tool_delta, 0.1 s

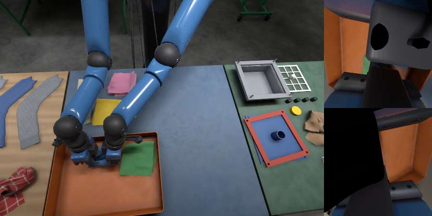R -253 663 26, 7 91 -42, 8 -42 -90, 7. L -164 664 35, -17 89 -43, -8 42 91, 5. Base. Camera 704, 5 92 39, 100 -6 0

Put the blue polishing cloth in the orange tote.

R500503506497500500501 L499497506503500501502 B500500500
